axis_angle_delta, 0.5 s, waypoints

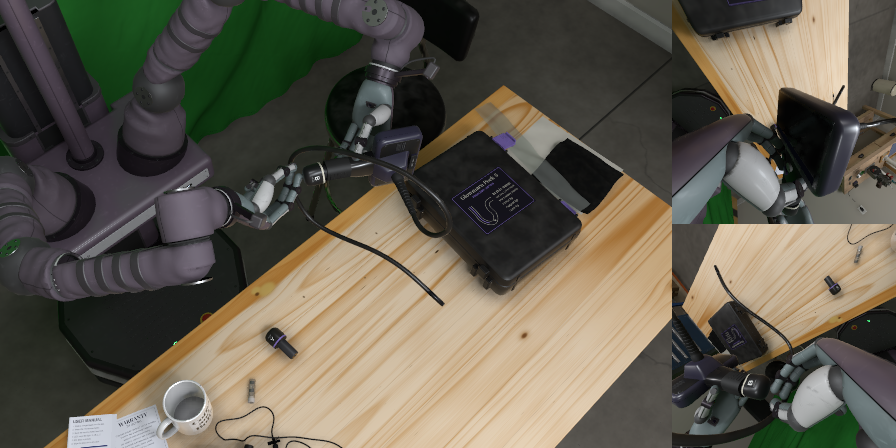R 573 164 417, -23 97 -9, 18 -5 -98, 4, tips 14 32 140, 24 51 141, 6 52 140, -9 32 70, -22 32 63. L 621 264 414, 32 -95 -4, -12 -8 99, 26, tips 25 -22 139, 20 -66 142, 4 -60 141, -12 -51 135, -27 -57 121. Camera 1139 -265 1428, -37 35 -86, 68 73 1

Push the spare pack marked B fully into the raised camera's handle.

right position: 1.1 2.0 -0.4; rotation: 0.15 -0.09 -0.98 0.1; gripper: 0.4; thumb: 0.0 0.1 0.0; index: 0.0 0.1 0.0; middle: 0.0 0.0 0.0; ring: 0.0 0.0 0.0; little: 0.0 0.0 0.0
left position: 0.0 0.0 0.1; rotation: 0.16 -0.98 0.12 0.3; gripper: 1.1; thumb: -0.3 -4.4 -1.8; index: -0.2 3.7 -1.8; middle: 0.0 1.6 -0.8; ring: 0.1 0.3 -0.2
